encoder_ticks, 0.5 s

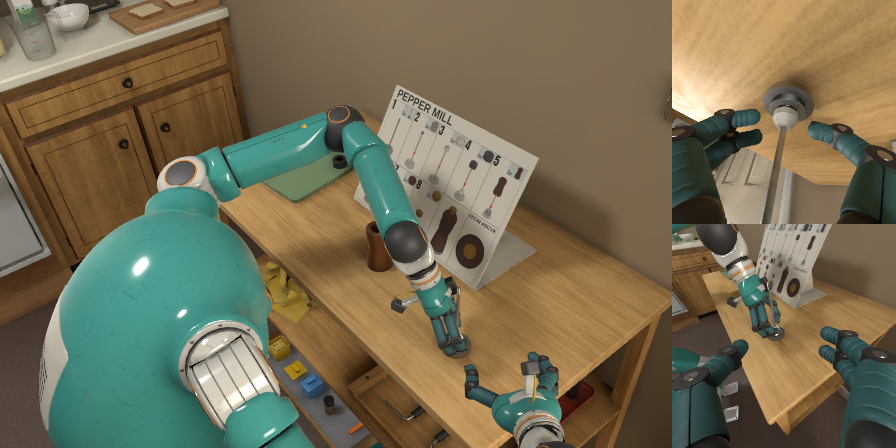R joints 40 55 35 101 115 -96 45, 470 -319 158, 25 89 -37, 96 -27 0, 80, tips 0 -49 146, 12 48 147, -12 48 147. L joints 129 30 -90 99 76 -61 -10, 493 -144 30, 32 -29 -90, 43 89 -14, 46, tips 0 33 130, 12 -31 131, -12 -29 130. Torso joints 349. Base. Camera 92 -820 960, 21 74 -64, 94 -33 -8
2507,2669,2444,3202,3359,951,2556,80,0,-49,146,12,48,147,-12,48,147,3520,2393,1020,3178,2918,1354,1932,46,0,33,130,12,-31,131,-12,-29,130,349,0,0,2048

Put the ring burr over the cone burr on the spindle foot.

2506,2669,2445,3202,3359,951,2556,80,0,-49,145,12,48,147,-12,48,147,3528,2401,1026,3199,2921,1346,1944,49,0,34,130,12,-33,131,-12,-32,130,349,0,0,2048
